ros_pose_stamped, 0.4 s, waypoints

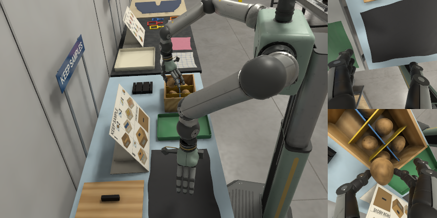R 573 -286 178, -10 5 -99, -90 42 11, 48, tips 0 -34 144, 23 78 145, 0 32 146, -23 78 145. L 348 439 230, 0 0 -100, 0 -100 0, 126, tips 0 76 145, 23 -74 147, 0 -74 147, -23 -74 147. Base. Camera 241 1103 1052, 22 -77 -60, -97 -23 -5
right_pose: {position: {x: 0.5731, y: -0.2858, z: 0.1778}, orientation: {x: 0.534, y: -0.843, z: -0.050, w: 0.028}}
right_gripper: {position: 0.0483}
right_thumb: {thumb_x: 0.0000, thumb_y: -0.0340, thumb_z: 0.1441}
right_index: {index_x: 0.0230, index_y: 0.0778, index_z: 0.1449}
right_middle: {middle_x: 0.0000, middle_y: 0.0320, middle_z: 0.1461}
right_ring: {ring_x: -0.0230, ring_y: 0.0777, ring_z: 0.1453}
left_pose: {position: {x: 0.3482, y: 0.4390, z: 0.2296}, orientation: {x: 1.000, y: 0.000, z: -0.001, w: 0.001}}
left_gripper: {position: 0.1261}
left_thumb: {thumb_x: 0.0000, thumb_y: 0.0757, thumb_z: 0.1449}
left_index: {index_x: 0.0230, index_y: -0.0741, index_z: 0.1465}
left_middle: {middle_x: 0.0000, middle_y: -0.0741, middle_z: 0.1465}
left_ring: {ring_x: -0.0230, ring_y: -0.0741, ring_z: 0.1465}
base: {forward: 0.0000, left: 0.0000, turn_left: 0.000}

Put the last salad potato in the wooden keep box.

right_pose: {position: {x: 0.5914, y: -0.4369, z: 0.1587}, orientation: {x: 0.507, y: -0.861, z: -0.046, w: 0.028}}
right_gripper: {position: 0.0334}
right_thumb: {thumb_x: 0.0000, thumb_y: -0.0012, thumb_z: 0.1324}
right_index: {index_x: 0.0230, index_y: 0.0774, index_z: 0.1450}
right_middle: {middle_x: 0.0000, middle_y: -0.0135, middle_z: 0.1250}
right_ring: {ring_x: -0.0230, ring_y: 0.0782, ring_z: 0.1447}
left_pose: {position: {x: 0.3480, y: 0.4386, z: 0.2298}, orientation: {x: 1.000, y: 0.000, z: 0.000, w: 0.001}}
base: {forward: 0.0000, left: -0.0001, turn_left: 0.000}
